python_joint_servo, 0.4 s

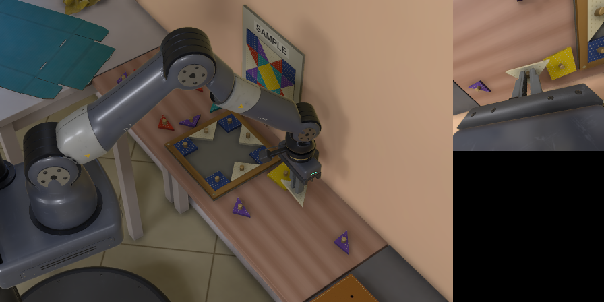R joints 14 59 70 0 51 -19, 588 -129 61, 1 -1 -100, -10 99 -1, 9. Torso joints 532. Base. Camera -40 -1082 1496, 28 59 -76, 90 -43 -1
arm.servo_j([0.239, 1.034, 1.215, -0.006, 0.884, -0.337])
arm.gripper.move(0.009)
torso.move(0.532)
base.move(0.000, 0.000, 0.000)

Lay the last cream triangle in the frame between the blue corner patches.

arm.servo_j([0.113, 0.888, 1.532, 0.001, 0.714, -0.246])
arm.gripper.move(0.000)
